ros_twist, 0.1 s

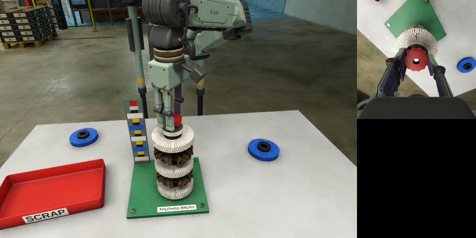R 657 -425 270, 0 0 -100, -36 93 0, 41. Base. Camera 1049 -675 563, -69 47 -54, 58 82 -3

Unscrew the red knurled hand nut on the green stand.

twist: {linear: {x: 0.002, y: -0.005, z: 0.002}, angular: {x: 0.00, y: 0.00, z: 2.15}}
gripper: {position: 0.032}
cmd_vel: {linear: {x: 0.000, y: 0.000}, angular: {z: 0.00}}
